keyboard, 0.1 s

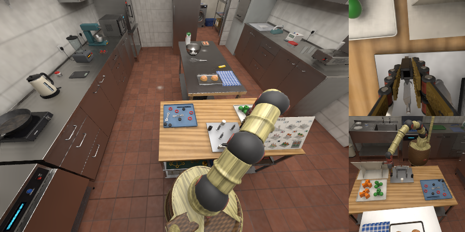R 622 862 593, 0 100 1, 1 1 -100, 20. Base. Camera 1793, 0 78 63, 100 0 0

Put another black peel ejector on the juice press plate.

> f7 x20
